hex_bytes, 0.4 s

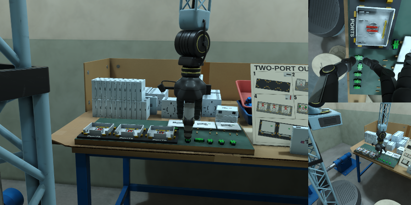R 115 278 867, -1 100 1, 13 -1 99, 19, tips 0 -22 176, 30 124 157, 0 20 178, -30 124 157. Base. Camera 339, 0 21 98, 100 -1 0

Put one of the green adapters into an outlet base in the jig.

7F780587E800800800DF1800800800800800800800800800800800800800800800
